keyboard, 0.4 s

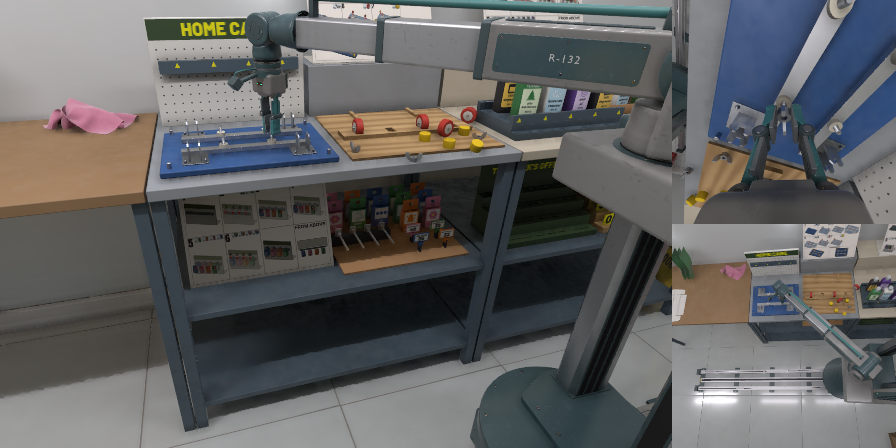R -157 331 1088, 0 100 0, -72 0 70, 17. Base. Camera 1202, 1 49 87, 100 -1 0

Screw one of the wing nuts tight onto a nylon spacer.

> d1 f6 w1 x17
